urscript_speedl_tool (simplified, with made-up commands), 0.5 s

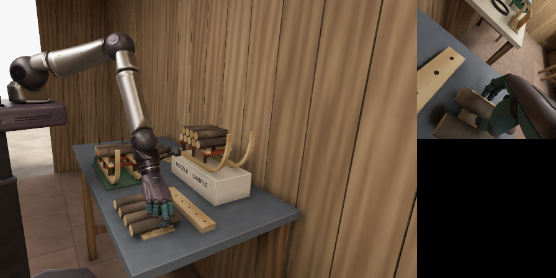R -126 425 691, -6 99 9, 56 11 -82, 39, tips 15 20 124, 24 74 125, 6 74 125, -10 40 66, -21 39 59. Base. Camera 465, 1 24 97, 100 -4 0

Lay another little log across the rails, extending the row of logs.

speedl(in_tool([0.001, 0.001, 0.009, 0.00, 0.00, 0.00]), a=5)
rq_move(175)
set_thumb([0.000, 0.011, 0.000])
set_index([0.000, -0.009, 0.001])
set_middle([0.000, -0.012, 0.000])
set_ring([0.000, 0.000, 0.000])
set_little([0.000, 0.000, 0.000])
set_base([0.000, 0.000, 0.000])
